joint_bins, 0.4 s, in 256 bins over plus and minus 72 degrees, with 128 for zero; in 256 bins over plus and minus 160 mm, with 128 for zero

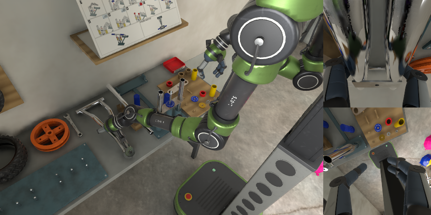R joints -29 -16 138 22 -88 150, 322 -40 283, -1 -1 -100, -42 -91 1, 47, tips 0 -32 145, 12 31 147, -12 32 147. L joints 15 -2 74 -50 -35 -69, 553 367 36, 57 -5 -82, 16 99 5, 60, tips 0 38 145, 12 -38 147, -12 -38 147. Torso joints 795. Base. Camera -62 656 960, 44 -46 -77, -69 -72 4

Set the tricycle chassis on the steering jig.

128 128 128 128 128 128 95 128 128 128 128 128 128 128 128 128 128 128 128 128 128 128 91 128 123 128 128 132 128 128 132 128 128 128 128 128
